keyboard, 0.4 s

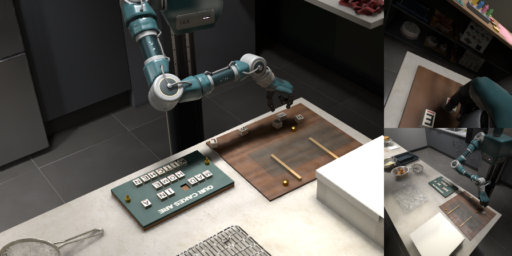R 229 1196 1829, 0 100 -1, 97 0 24, 25, tips 15 19 124, 15 75 126, 6 43 74, -10 40 66, -22 39 60. Base. Camera 1268, -4 57 82, 100 7 0

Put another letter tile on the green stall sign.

> d3 f5 w5 q11 x1
